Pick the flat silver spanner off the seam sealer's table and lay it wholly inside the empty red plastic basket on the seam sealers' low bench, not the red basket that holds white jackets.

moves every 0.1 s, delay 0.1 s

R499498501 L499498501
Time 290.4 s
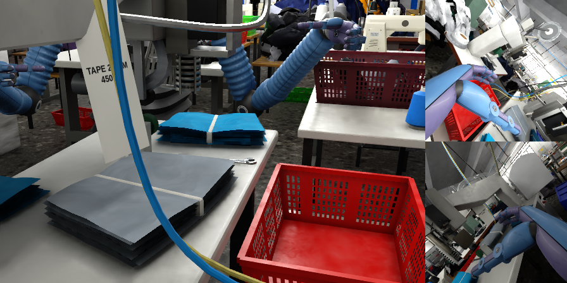C518 R386542516599496486485490402116t515473639i523611642m506611642r489611637e322594659 L569519531429500430431487571117t515527639i523389642m506389642r489389637e536598661

hold
Lr500512501
Lr499550491
Li501500500r500572464
Lr502560437
Lr502527446
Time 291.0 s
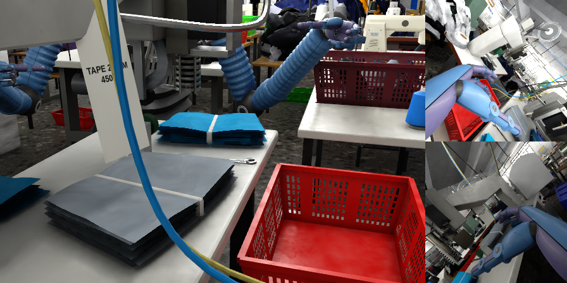C518 R386542516599496486485490402116t515473639i523611642m506611642r489611637e322594659 L568519531429500430431487571117t515527639i524389642m506389642r490464599e537598661

hold
hold
L498499501r500500498
L491502496500501497500t500497501i500504500m500504500
L482506490500502493500t500494502i500507500m500507500
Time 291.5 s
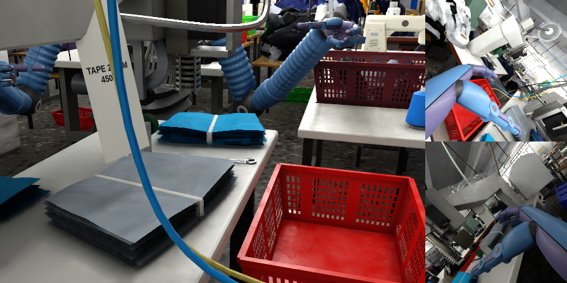C518 R386542516599496486485490402116t515473639i523611642m506611642r489611637e322594659 L567520530428501430431488571117t515527639i524390642m506390642r491469571e536598661

L472511482499504490500t500491502i500510500m500510500
L465516478499505488500t500489502i500510500m500510500
L460518475500505486500t500490503i500510500m500511500
L457519474500505485500t500490502i500510500m500511500
L456520473501506485500t500489500i500510500m500511500
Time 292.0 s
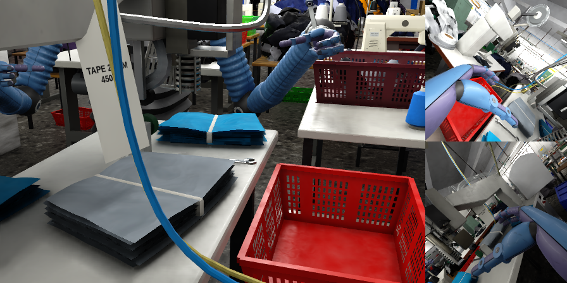C518 R386542516599496486485490402116t515473639i523611642m506611642r489611637e322594659 L549530519425517436436503577089t515511644i524407642m506407642r491469571e534599659

L457520474501507485500t500489499i500511500m500510500
L457520474501507485500i500511500m500510500e501501486
L457521475502507486500t500497497i500511500m500510500
L456521475503508487500t500495498i500505500m500505500
L457522476504510488500t500495500i500505500m500505500
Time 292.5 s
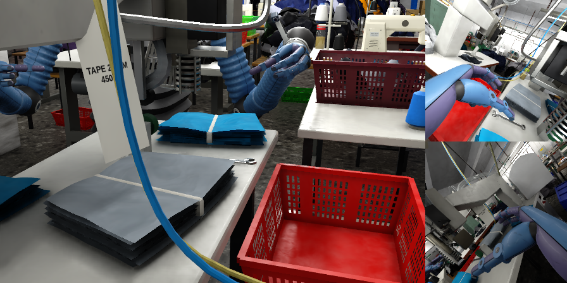C518 R386542516599496486485490402116t515473639i523611642m506611642r489611637e322594659 L526543505424538447449516585063t515501643i524423642m506423642r491469571e535599651

L460523480506512490500t500495501
L463523484508513492500t500495501
L470521488510514494500t500495501
L475518490510515496500t500499500
L479517490510516496500t500496500i500503499m500503499r500500499e525486472
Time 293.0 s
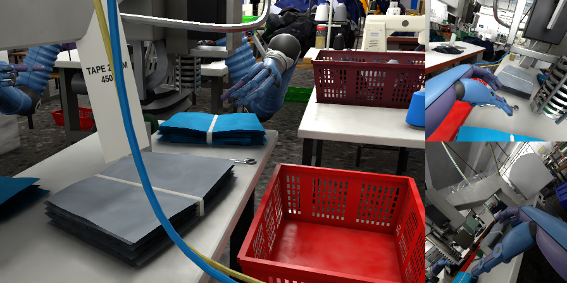C518 R386542516599496486485490402116t515473639i523611642m506611642r489611637e322594659 L508556498421554473473508596053t515493644i524426642m506426642r491469571e547594640

L481516489509517496500t499500500i499500500m500501500r501500500
L483514489508517496500t500498500i500501500m500501500
L484514490508517496500i500499500m500499500
L485513490507516496500t500499500
L487511491506514496500i500499500r499500500
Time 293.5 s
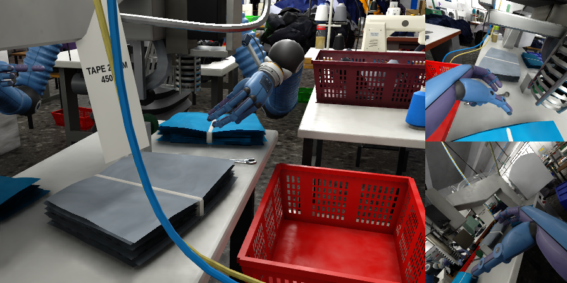C518 R386542516599496486485490402116t515473639i523611642m506611642r489611637e322594659 L499566494422562506503494600050t515491644i524427642m506427642r492469570e557586624

L490508493504511497500
L493504495503508498500
L496502498501504498500
hold
L499498502500500500500
